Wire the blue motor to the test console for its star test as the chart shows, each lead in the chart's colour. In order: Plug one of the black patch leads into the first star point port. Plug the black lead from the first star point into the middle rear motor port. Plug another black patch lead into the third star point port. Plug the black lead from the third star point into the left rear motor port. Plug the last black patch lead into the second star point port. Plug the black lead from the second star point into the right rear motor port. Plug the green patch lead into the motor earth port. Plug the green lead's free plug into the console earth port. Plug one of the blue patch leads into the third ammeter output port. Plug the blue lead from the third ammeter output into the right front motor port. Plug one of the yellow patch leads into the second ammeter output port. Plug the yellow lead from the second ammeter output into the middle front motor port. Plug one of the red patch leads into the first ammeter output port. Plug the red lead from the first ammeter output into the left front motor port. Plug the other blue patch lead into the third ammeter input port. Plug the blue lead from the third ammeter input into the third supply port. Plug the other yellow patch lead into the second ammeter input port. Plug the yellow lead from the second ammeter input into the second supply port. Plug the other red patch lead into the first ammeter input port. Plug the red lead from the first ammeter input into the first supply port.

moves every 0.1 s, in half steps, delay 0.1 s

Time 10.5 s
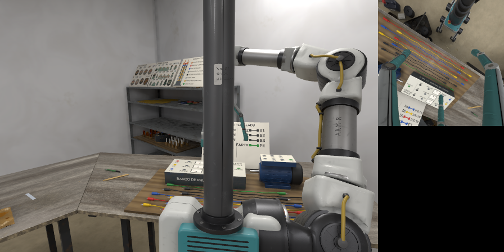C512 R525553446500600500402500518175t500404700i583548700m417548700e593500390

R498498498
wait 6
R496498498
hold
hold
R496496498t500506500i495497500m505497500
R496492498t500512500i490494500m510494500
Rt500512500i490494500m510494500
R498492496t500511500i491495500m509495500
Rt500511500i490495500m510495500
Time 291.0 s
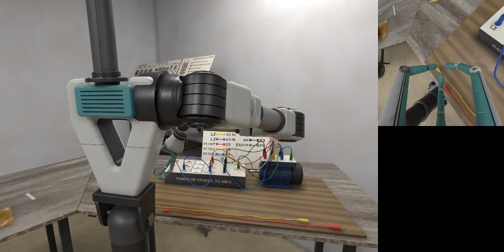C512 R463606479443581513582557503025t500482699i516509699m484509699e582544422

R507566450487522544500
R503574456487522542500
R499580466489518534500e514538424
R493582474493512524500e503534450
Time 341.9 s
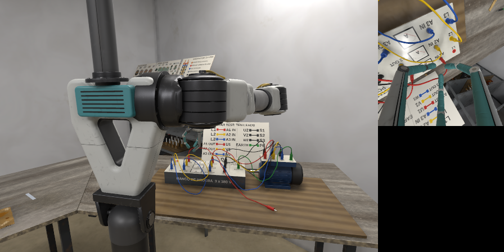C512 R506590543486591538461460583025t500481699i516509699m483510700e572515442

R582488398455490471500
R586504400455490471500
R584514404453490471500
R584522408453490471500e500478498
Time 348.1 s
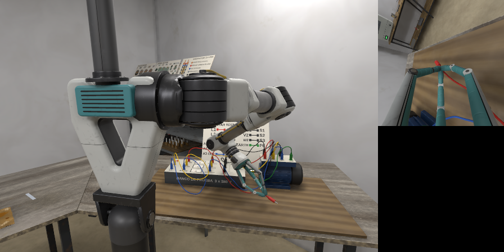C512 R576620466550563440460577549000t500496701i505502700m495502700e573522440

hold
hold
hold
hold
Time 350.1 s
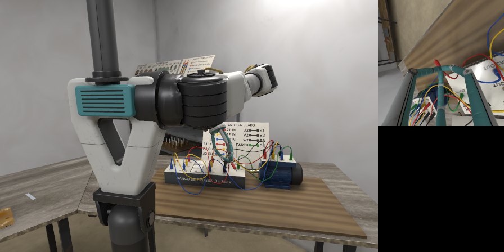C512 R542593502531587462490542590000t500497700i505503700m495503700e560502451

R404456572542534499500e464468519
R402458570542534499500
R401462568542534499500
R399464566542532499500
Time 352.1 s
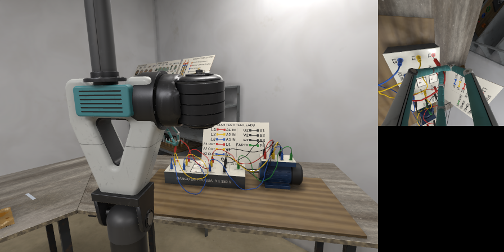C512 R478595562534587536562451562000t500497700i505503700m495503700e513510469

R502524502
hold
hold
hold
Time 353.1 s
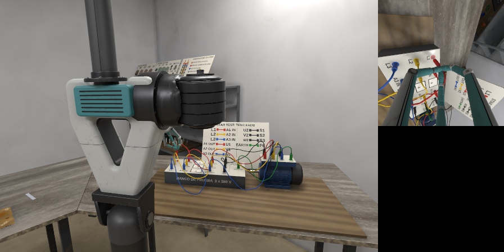C512 R479600563533587536562451561000t500497700i505503700m495503700e513513469

R502512502e492506500
R504512500
R506512502
R506512500
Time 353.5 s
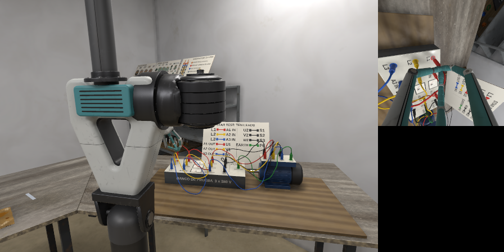C512 R480602564534587536562451561000t500497700i505503700m495503700e512514469

R498514500
R488514498
R484510496
hold
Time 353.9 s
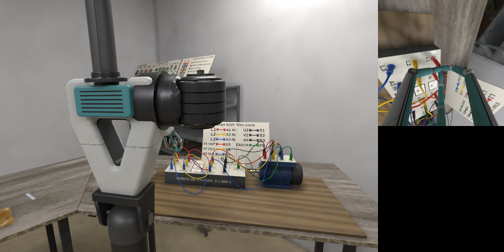C512 R480604564534587536562451561000t500498700i505503700m495503700e511516469

hold
hold
hold
R496514494t500539478i451472466m548472466
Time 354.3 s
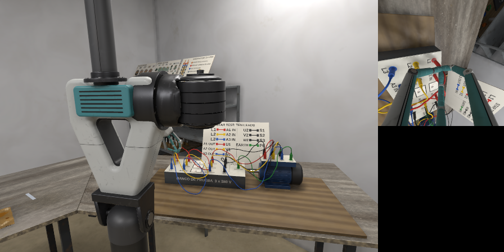C512 R479604564534587537562450561000t500498700i505503700m495503700e511516469

R492524492t500541477i450471464m550471464
R492534490t500541477i449470464
R492538490i449470463m551470463
R494536492
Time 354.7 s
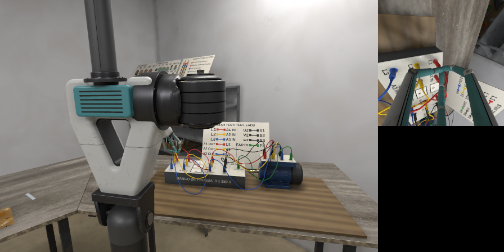C512 R478607563534587537561450561000t500502697i505505701m495505701e510518469

R494538492t500534482i452470467m548470467
Rt500528486i458472473m542472473
Rt500525488i461474476m538474476
Rt500520491i467477481m533477481
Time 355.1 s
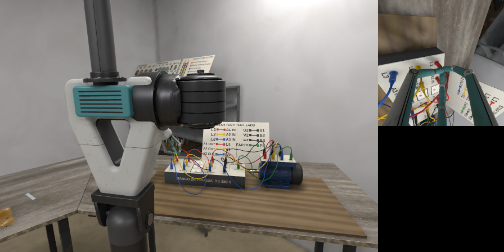C512 R478609563534586538561449561001t500503697i505507701m495507701e510519469

Rt500515494i473481486m526480486
Rt500509497i480484490m520484490
Rt500504500i487488495m513488495
R498524496
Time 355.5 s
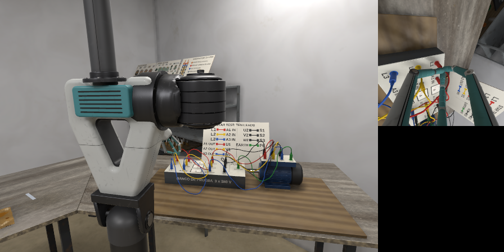C512 R478609563534586538561449561004t500504697i505508701m495509701e509519469

hold
hold
R500512500
R502500502i486486494
R504492502e502488502
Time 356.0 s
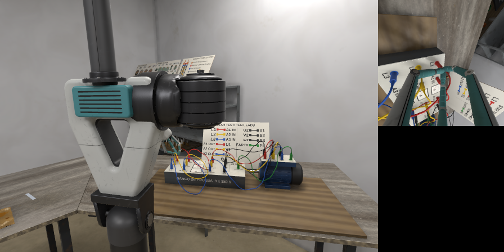C512 R478609563534586537561449561004t500504698i506508702m495509701e509519469

R504490502t500504498i486487493m513486493
Rt500500499i491491495m508490495
R502498498t500492500i500498497m500497497
R500500498t500487500i506502498m494501499
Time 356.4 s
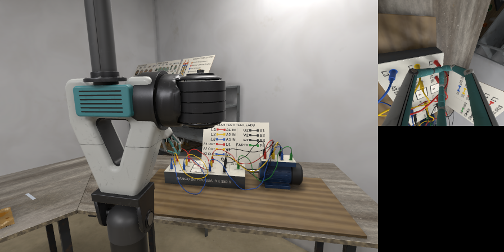C512 R478607564534587537561450561000t500497699i506504700m494504700e510517469

R498498496t500497500i499499499m501499499
R492484492t500496500i503502500m496502500
R486466482t500497500i503502500m496502500
R475438471t500490500i509505500m491505500
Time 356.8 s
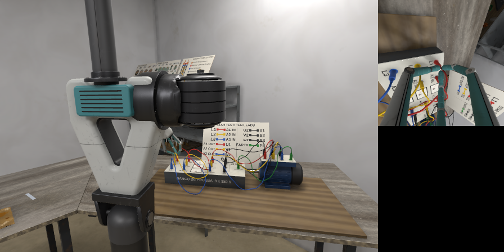C512 R478606563533587536562451561010t500488699i510506699m490506699e511516469

R467416457t500498500i502502500m497501500
R459400443t500495500i505503500m495503500e518430498
R457392433e518424496
R458392421t500493500i506503500m495503500e522420492
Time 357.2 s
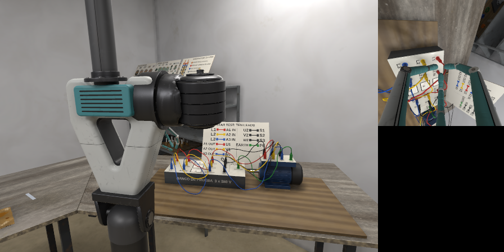C512 R473593556533587537562450561025t500481699i516510699m484509699e515506468

R458396411t500497500i502501500m498501500
R462402405t500496500i503502500m496502500
R464410401t500497500i503501500
R470424407t500497500i503502500m497502500
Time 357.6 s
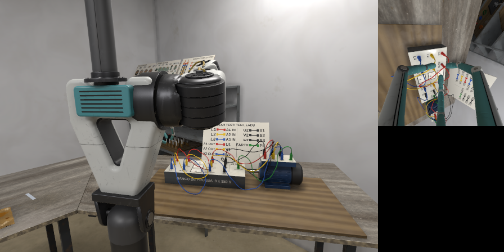C512 R467577542533587537561450561035t500476699i520512699m479512699e519495467

R476440419t500498500i502501500e514452488
R485460444e506468492
hold
hold
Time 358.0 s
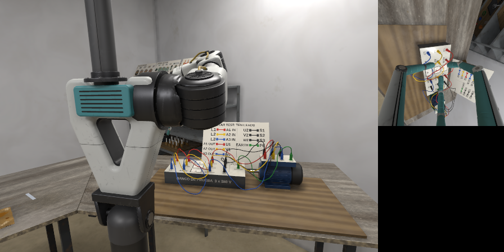C512 R464569531533587537561450561039t500474699i522513699m478513699e521489465

hold
hold
R496498498
hold
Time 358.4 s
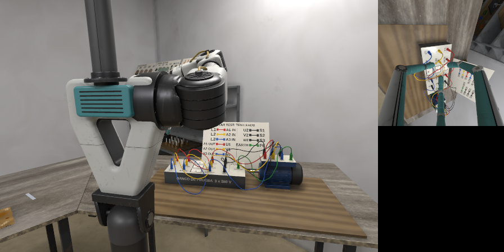C512 R464569531534587536562451561039t500474699i522513699m478513699e521489465

hold
hold
R496500498
hold
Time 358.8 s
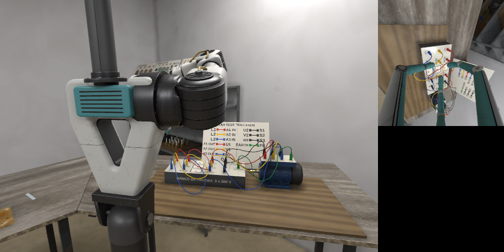C512 R464569531533587536562451561039t500474699i522513699m478513699e521489465

hold
hold
hold
hold
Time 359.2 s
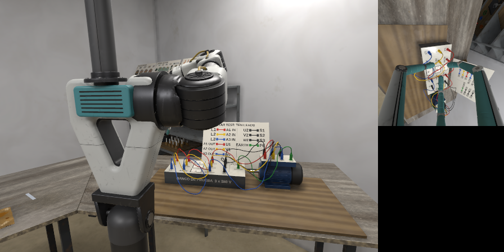C512 R464569531533587536562451561039t500474699i522513699m478513699e521489465

done
